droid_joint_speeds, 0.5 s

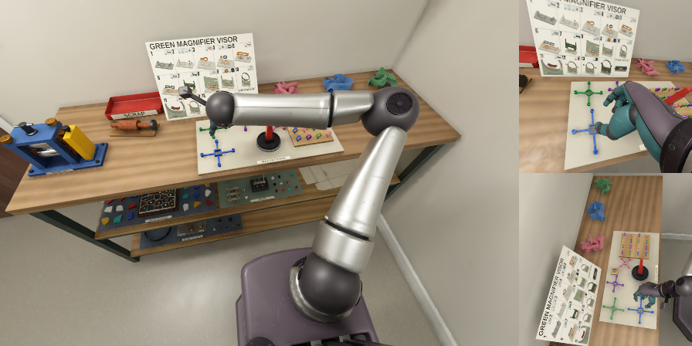R joints 32 58 92 105 -101 69 114, 565 221 145, 16 38 -91, 92 -40 0, 23, tips 15 21 124, 15 73 125, 6 44 74, -10 40 66, -21 39 59. Torso joints 627. Base. Camera 14 145 642, 57 -8 -82, -13 -99 0

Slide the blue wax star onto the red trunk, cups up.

[-0.13, 0.18, -0.29, 0.09, -0.34, -0.07, 0.28, 0.76, 0.000, 0.000, 0.000, 0.000, 0.000, 0.000, 0.000, 0.000, 0.000, 0.000, 0.000, 0.000, 0.000, 0.000, 0.000, 0.002, 0.000, 0.000, 0.000]
